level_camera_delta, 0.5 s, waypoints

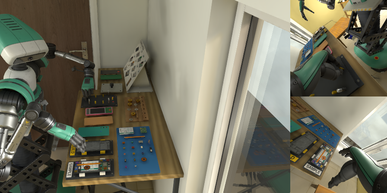R -297 732 871, 0 100 0, 99 0 14, 96, tips 15 -12 123, 21 106 124, 4 106 125, -13 107 122, -28 104 102. L -363 877 1544, 1 100 0, 2 0 100, 0, tips 15 -37 124, 17 -54 126, 7 -45 63, -10 -43 56, -22 -42 51. Base. Camera 1761, 1 48 88, 100 -3 0

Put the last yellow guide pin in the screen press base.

R501500500 L500505501500500500500t502488496i502512495m500500500r500500500l500500500 B500500500
